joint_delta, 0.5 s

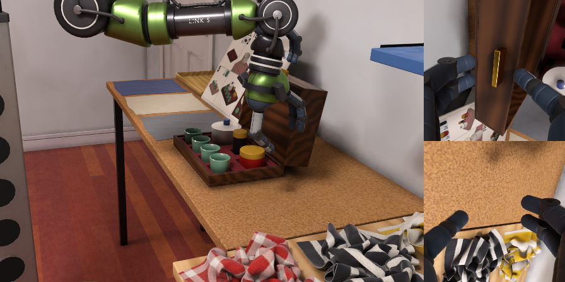R joints 42 -9 105 -9 -105 -44, 357 -438 943, 45 0 -89, 89 0 45, 58, tips 0 -38 145, 12 37 146, -12 37 147. L joints -44 43 46 9 -105 30, 554 -218 1032, 37 -10 -93, -89 24 -38, 42, tips 0 30 145, 12 -29 147, -12 -29 147. Torso joints 811. Base. Camera -286 -1079 1263, 55 75 -35, 81 -58 3

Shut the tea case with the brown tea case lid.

R498500500500500502500t500500500i500500500m500500500 L499494500500507500501t500500501i500499500m500499500
